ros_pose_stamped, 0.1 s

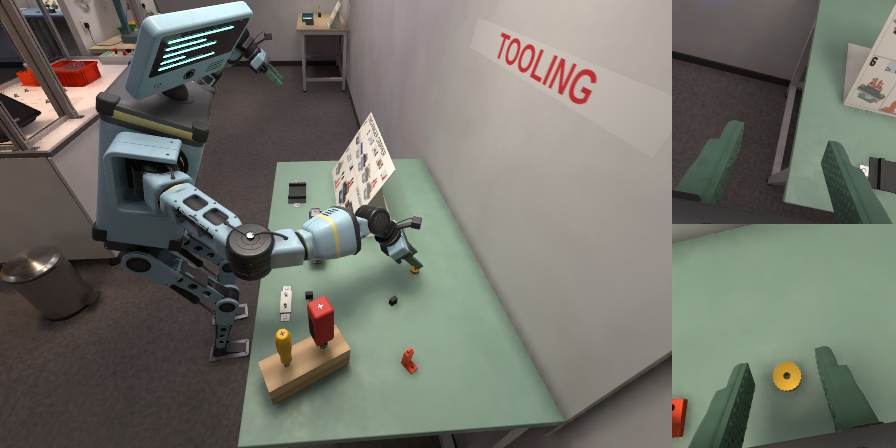R 711 -454 919, 67 -11 -74, -15 -99 1, 46. L 427 350 1186, 65 -10 -76, -14 -99 0, 58. Base. Camera 335 -997 1590, 18 73 -66, 97 -23 1
right_pose: {position: {x: 0.7107, y: -0.4536, z: 0.9190}, orientation: {x: 0.930, y: -0.067, z: 0.360, w: 0.033}}
right_gripper: {position: 0.0456}
left_pose: {position: {x: 0.4266, y: 0.3500, z: 1.1864}, orientation: {x: 0.935, y: -0.068, z: 0.347, w: 0.027}}
left_gripper: {position: 0.0578}
base: {forward: 0.0000, left: 0.0000, turn_left: 0.000}

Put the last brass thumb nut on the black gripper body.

right_pose: {position: {x: 0.7120, y: -0.4531, z: 0.9183}, orientation: {x: 0.929, y: -0.067, z: 0.361, w: 0.033}}
left_pose: {position: {x: 0.4265, y: 0.3499, z: 1.1861}, orientation: {x: 0.935, y: -0.068, z: 0.347, w: 0.027}}
base: {forward: -0.0001, left: -0.0001, turn_left: 0.000}
